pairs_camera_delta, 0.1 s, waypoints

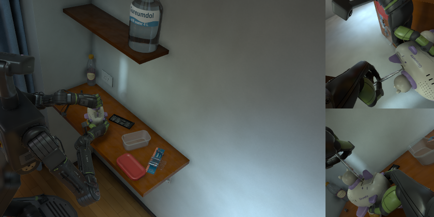R -384 71 1733, -33 -47 82, 94 -8 33, 73, tips 15 3 125, 21 93 125, 3 90 125, -12 85 121, -28 104 102. L -355 -53 1661, 42 -32 85, -85 -46 25, 0, tips 16 -40 105, 19 -56 107, 7 -46 62, -10 -44 56, -22 -42 50. Base. Camera 1271, 14 -77 -62

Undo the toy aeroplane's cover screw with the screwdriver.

R: position x=+0 y=+0 z=-1 rotation rx=+0.0 ry=+0.1 rz=-0.1 grip=-14 thumb thumb_x=+3 thumb_y=+54 thumb_z=-13 index index_x=-1 index_y=-37 index_z=-4 middle middle_x=+1 middle_y=-19 middle_z=-3 ring ring_x=+0 ring_y=+0 ring_z=+0 little little_x=+0 little_y=+1 little_z=-1 | L: position x=-5 y=+0 z=+2 rotation rx=+2.4 ry=-10.9 rz=-8.5 grip=+1 thumb thumb_x=+6 thumb_y=-26 thumb_z=-19 index index_x=+8 index_y=+28 index_z=-28 middle middle_x=+0 middle_y=+0 middle_z=+0 ring ring_x=+0 ring_y=-1 ring_z=-2 little little_x=+0 little_y=+0 little_z=+0 | base forward=+0 left=+0 turn_left=+0.0
